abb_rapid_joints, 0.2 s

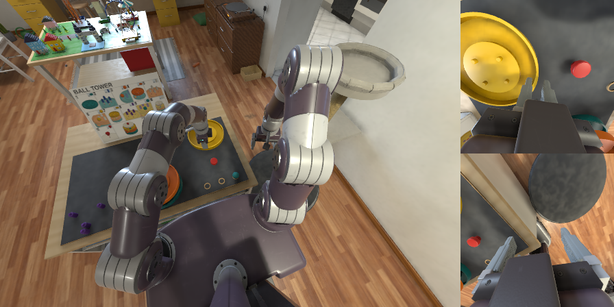R joints 24 16 26 116 0 22 0, 345 -317 921, 0 0 -100, -41 -91 0, 94. L joints -30 57 15 62 1 45 -77, 505 -65 845, -1 0 -100, -96 27 1, 23. Torso joints 713. Base. Camera 5 -25 1572, 48 -17 -86, -34 -94 0
T_ROB_R: MoveAbsJ [24.2,15.9,26.3,115.6,0.0,22.2,-0.1], vmax, fine, tool0;
T_ROB_R: g_MoveTo 94.0;
T_ROB_L: MoveAbsJ [-29.5,57.4,15.5,61.9,0.6,45.5,-76.8], vmax, fine, tool0;
T_ROB_L: g_MoveTo 22.6;
Set_torso [712.9];
Set_base [0.0,0.0,0.0];

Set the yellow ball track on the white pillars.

T_ROB_L: MoveAbsJ [-29.3,60.2,15.9,60.4,0.6,43.8,-77.1], vmax, fine, tool0;
Set_base [0.1,-0.1,0.0];
